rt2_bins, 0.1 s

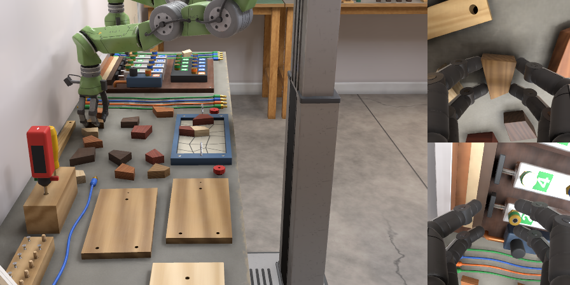R 535 -508 129, 0 0 -100, -97 -25 0, 38, tips 19 -27 147, 18 27 146, -18 27 146, -18 -27 146. L 555 -49 23, 0 0 -100, -28 -96 0, 35, tips 18 26 147, 18 -26 147, -18 -21 145, -18 21 145. Base. Camera 203 1651 679, -1 -92 -40, -100 1 0

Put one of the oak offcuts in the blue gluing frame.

0 128 128 128 128 128 128 178 128 128 128 128 128 128 128 128 128 128 128 128 128 128 132 128 128 128 215 128 128 128 128 128 128 128 128 128 128 128 128 128 128 128
